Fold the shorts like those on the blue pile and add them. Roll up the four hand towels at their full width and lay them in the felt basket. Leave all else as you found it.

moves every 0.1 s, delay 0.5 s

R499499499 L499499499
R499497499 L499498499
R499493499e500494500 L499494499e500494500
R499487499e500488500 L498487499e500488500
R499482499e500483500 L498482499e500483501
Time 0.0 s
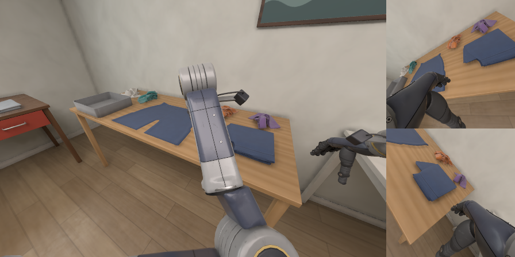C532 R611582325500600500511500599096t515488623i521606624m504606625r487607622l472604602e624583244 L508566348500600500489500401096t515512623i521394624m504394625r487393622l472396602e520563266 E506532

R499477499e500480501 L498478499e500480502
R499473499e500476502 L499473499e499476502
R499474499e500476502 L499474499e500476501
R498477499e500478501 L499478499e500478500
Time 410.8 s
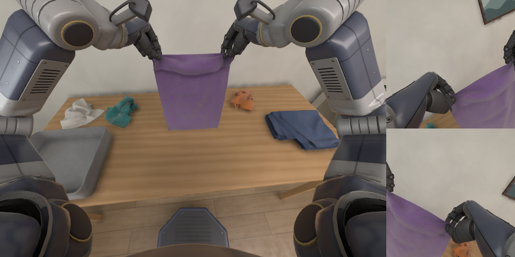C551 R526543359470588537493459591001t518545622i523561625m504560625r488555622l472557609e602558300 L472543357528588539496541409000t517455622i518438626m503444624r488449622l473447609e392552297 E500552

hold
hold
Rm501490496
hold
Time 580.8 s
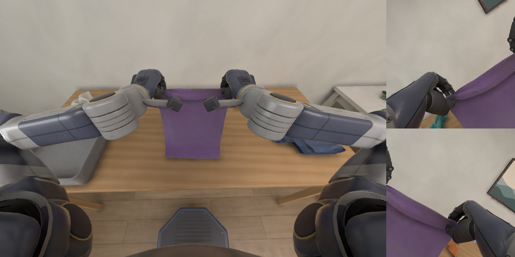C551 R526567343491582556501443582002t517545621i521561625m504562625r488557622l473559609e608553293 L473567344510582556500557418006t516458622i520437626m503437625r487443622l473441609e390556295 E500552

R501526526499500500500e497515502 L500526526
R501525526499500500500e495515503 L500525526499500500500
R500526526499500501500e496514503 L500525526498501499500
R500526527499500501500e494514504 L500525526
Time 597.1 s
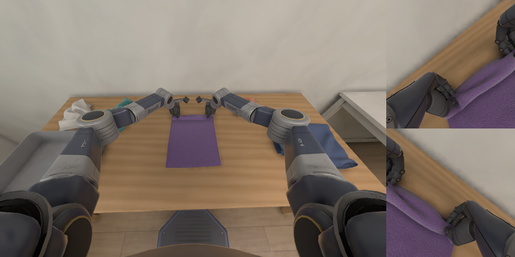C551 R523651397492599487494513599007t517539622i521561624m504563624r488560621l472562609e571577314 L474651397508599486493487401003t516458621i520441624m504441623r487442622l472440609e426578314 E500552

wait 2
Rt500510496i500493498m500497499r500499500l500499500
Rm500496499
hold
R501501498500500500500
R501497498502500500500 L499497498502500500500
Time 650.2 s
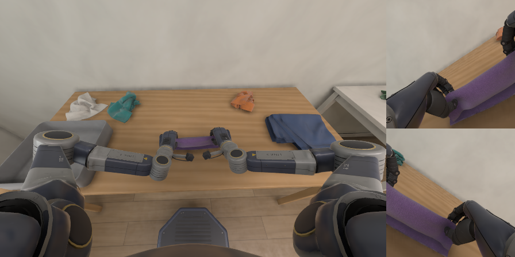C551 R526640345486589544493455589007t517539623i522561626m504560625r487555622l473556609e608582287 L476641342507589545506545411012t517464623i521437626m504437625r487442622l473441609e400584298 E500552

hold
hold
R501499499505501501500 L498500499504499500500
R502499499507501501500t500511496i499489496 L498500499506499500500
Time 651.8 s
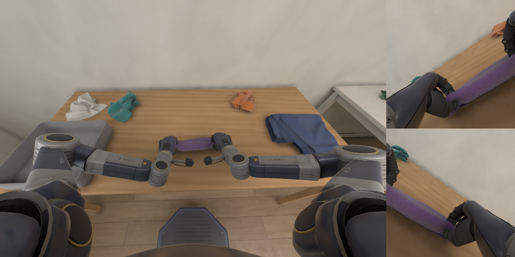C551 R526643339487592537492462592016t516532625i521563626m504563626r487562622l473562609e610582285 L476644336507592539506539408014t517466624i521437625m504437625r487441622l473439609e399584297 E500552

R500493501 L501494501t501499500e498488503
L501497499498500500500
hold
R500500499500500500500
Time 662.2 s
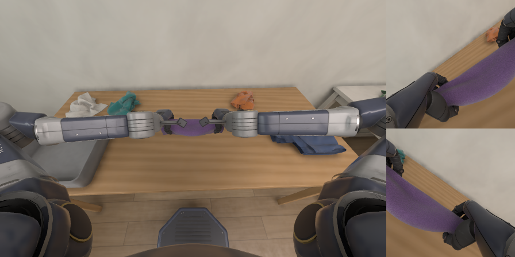C551 R524611342491599513496487599029t515526624i521570626m504570625r488565621l472566609e605543295 L474612342509599513496514401034t515476624i521429626m504426625r487432622l472431610e391555295 E500552

hold
Re502508500
Re504516500
hold
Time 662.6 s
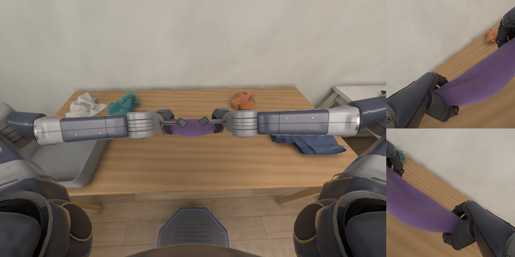C551 R524611342491599513496487599029t515526624i521570626m504570625r488565621l472566609e605543295 L474612342509599514496514401034t515476624i521429626m504426625r487432622l472431610e391555295 E500552

R501500499501500500500
R500500499
hold
hold
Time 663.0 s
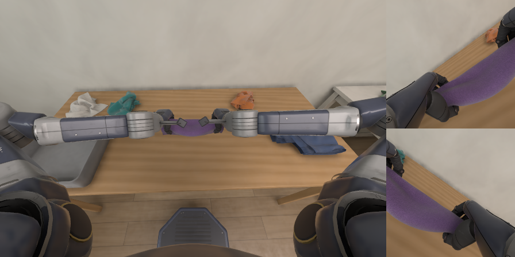C551 R524611342491599513496487599029t515526624i521570626m504570625r488565621l472566609e605544295 L474612342509599514496514401034t515476624i521429626m504426625r487432622l472431610e391555295 E500552

R500499499
hold
B500503500
B499509500
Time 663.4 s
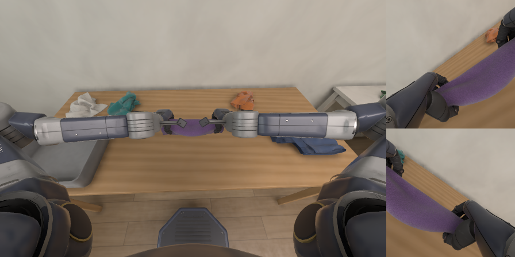C551 R524612342491599514496486599029t515526624i521570626m504570625r488565621l472566609e606548295 L474612342509599514496514401034t515476624i521429626m504426625r487432622l472431610e391555295 E500552

B499516500
B499522500
B498529500
B498535500
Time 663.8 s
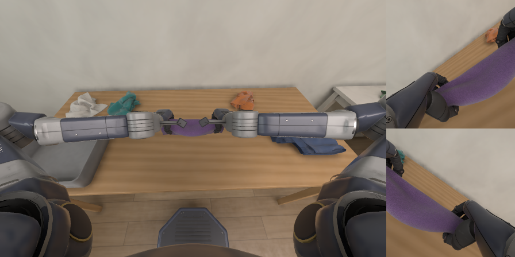C551 R524611342491599514496486599029t515526624i521570626m504570625r488565621l472566609e606548295 L474612342509599514496514401034t515476624i521429626m504426625r487432622l472431610e391555295 E500552

L498499499 B498540500
B497544500
B497549500
B497554500
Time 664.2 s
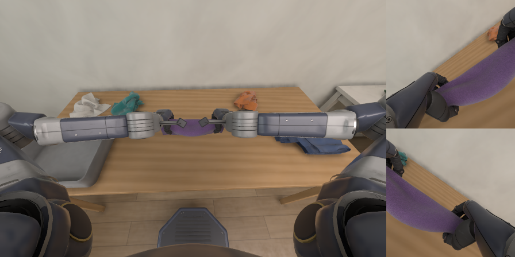C551 R523611342491599514496486599029t515526624i521570626m504570625r488565621l472566609e607547295 L474612342509599514496514401034t515476624i521429626m504426625r487432622l472431610e392555295 E500552

B497559500
B496562500
B496565499
B496567499
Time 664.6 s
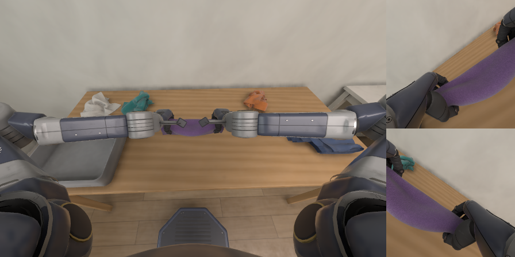C551 R524611342491599514496486599029t515526624i521570626m504570625r488565621l472566609e608547295 L474612342509599514496514401034t515476624i521429626m504426625r487432622l472431610e393555295 E500552

B496569500
B496570500
B496570500
B496570500
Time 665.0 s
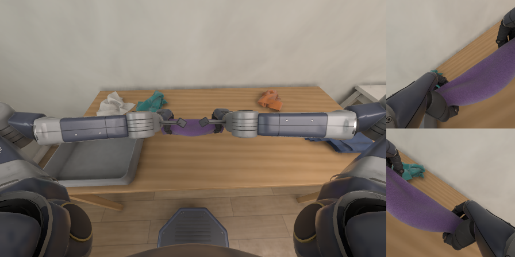C551 R524611342491599514496486599029t515526624i521570626m504570625r488565621l472566609e609547295 L474612342509599514496514401034t515476624i521429626m504426625r487432622l472431610e394555295 E500552

B496570500
B496569500
B496567500
B496564500
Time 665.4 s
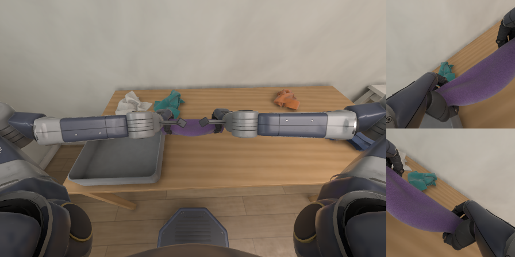C551 R524611342491599514496486599029t515526624i521570626m504570625r488565621l472566609e610547295 L474612342509599514496514401034t515476624i521429626m504426625r487432622l472431610e395555295 E500552

B496561500
B497558500
B497554500
B497550500
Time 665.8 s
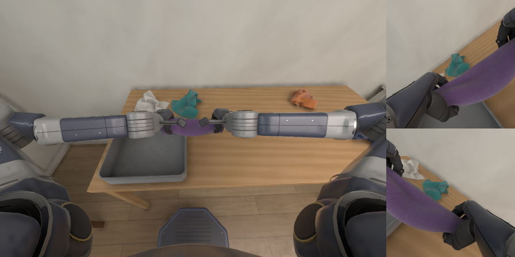C551 R524611342491599514496486599029t515526624i521570626m504570625r488565621l472566609e610547295 L474612342509599514496514401034t515476624i521429626m504426625r487432622l472431610e395555295 E500552

B497545499
B498539499
B498534500
B498528500
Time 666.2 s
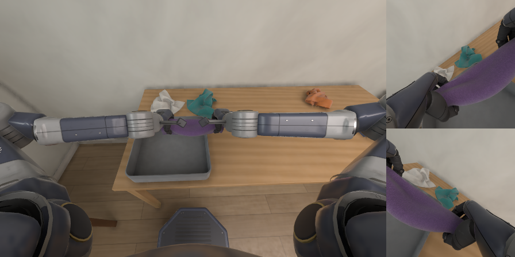C551 R524611342491599514496486599029t515526624i521570626m504570625r488565621l472566609e609547295 L474612342510599514496514401034t515476624i521429626m504426625r487432622l472431610e394555295 E500552

B499522500
B499515500
B500509500
hold
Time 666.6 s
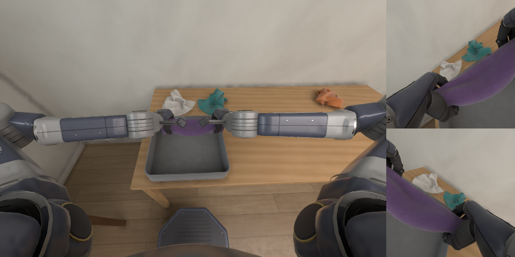C551 R524611342491599514496486599029t515526624i521570626m504570625r488565621l472566609e608547295 L475612342510599514496514401034t515476624i521429626m504426625r487432622l472431610e394555295 E500552

hold
hold
hold
hold
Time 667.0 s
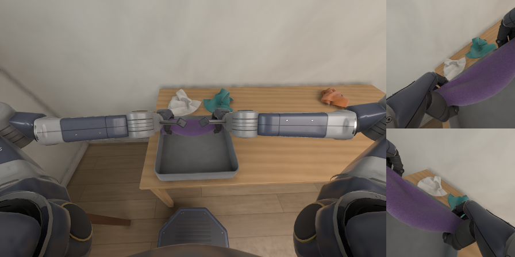C551 R524611342491599514496486599029t515526624i521570626m504570625r488565621l472566609e607547295 L475612342510599514496514401034t515476624i521429626m504426625r487432622l472431610e392555295 E500552

hold
hold
hold
R503504489498499500500 L503504487498499500500
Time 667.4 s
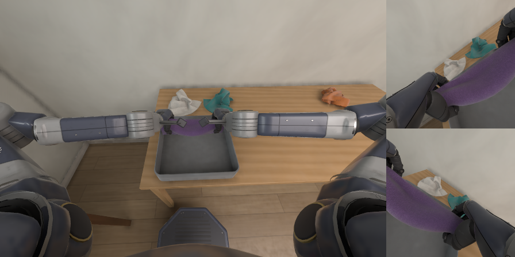C551 R524611342491599514496486599029t515526624i521570626m504570625r488565621l472566609e605547295 L474612342509599514496514401034t515476624i521429626m504426625r487432622l472431610e390555295 E500552

R504509478496498500500 L505509476496499500500
R505511474496498500500 L506511472496499500500
R505511474496498500500e506502493 L506511472496499501500e507504507
R505511475495498500500e505500493 L506511472495499501500e508504510
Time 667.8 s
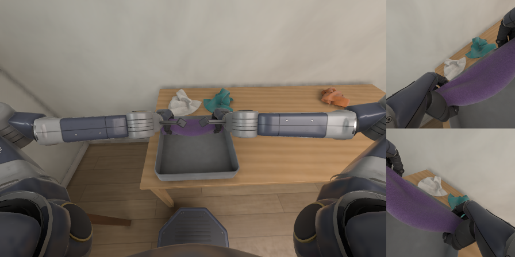C551 R524611342491599514496486599029t515526624i521570626m504570625r488565621l472566609e606547295 L474612342509599514496514401034t515476624i521429626m504426625r487432622l472431610e391555295 E500552

R505512475495499499500e505503495 L506511473495499500500e508506508
R503517475495499499500e504508498 L504516474495500500500
R501521476494499499500e501513501 L502520475494500500500
R501522477494499500500e500513500 L501522476494500500500
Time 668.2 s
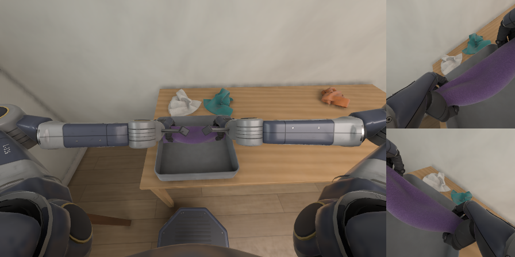C551 R525615333491599508494491599029t515526624i521570626m504570625r488565621l472566609e608549293 L476616332509599509497509400034t515476624i521429626m504426625r487432622l472431610e392557297 E500552

R500523477494499500500e500514501 L501523478494501500500
R500527482494500499500 L500527483493501501500
R500529489494500499500 L500529489494501500500
R501520495 L500519494496500500500
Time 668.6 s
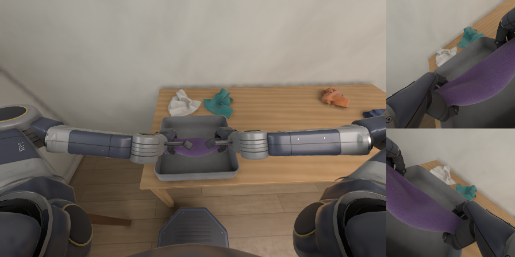C551 R527622322491600501491499600029t515526624i521570626m504570625r488565621l472566609e610551290 L478622321509600501498501400034t515476624i521429626m504426625r487432622l472431610e395560300 E500552

L500506497
R500499499500500500500 L500500499
hold
hold
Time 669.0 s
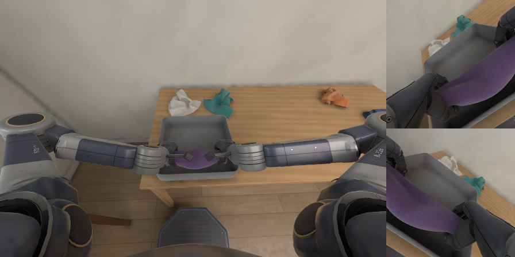C551 R527634314492599491491508599029t515526624i521570626m504570625r488565621l472566609e610558291 L478634312508599491497492400034t515476624i521429626m504426625r487432622l472431610e397567300 E500552

hold
hold
hold
R500500500
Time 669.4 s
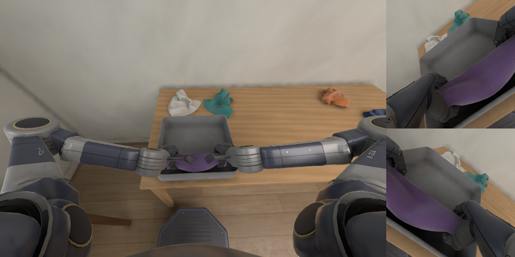C551 R527637313492599489491510599029t515526624i521570626m504570625r488565621l472566609e610562291 L479637311508599489497489401034t515476624i521429626m504426625r487432622l472431610e397570300 E500552

hold
hold
hold
R499502501e497498503 L500503502
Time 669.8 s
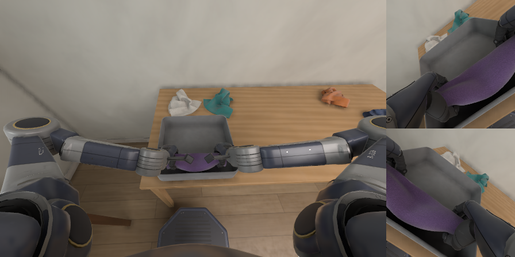C551 R527637313492599489491510599029t515526624i521570626m504570625r488565621l472566609e610561291 L479637311508599489497489401034t515476624i521429626m504426625r487432622l472431610e397570300 E500552

R499506504 L500506504
R500508506 L499508505
R500508506 L499508505
R500508505 L499508506501500500500
R500508505501500500500 L500508506502500500500
